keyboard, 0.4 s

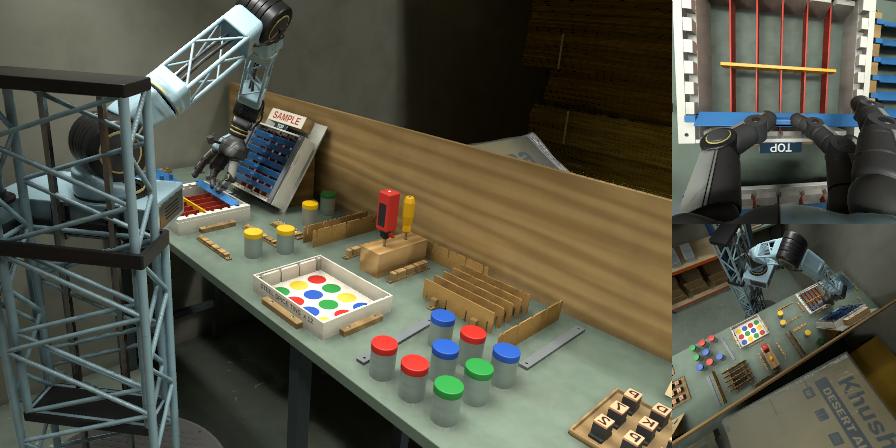R -364 587 1786, -36 92 -18, -63 -10 77, 17, tips 0 -22 175, 30 95 176, 0 18 178, -30 101 174. Base. Camera 672, 2 37 93, 100 -6 0

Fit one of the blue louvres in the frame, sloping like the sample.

> a1 f6 w1 k1 l1 x15
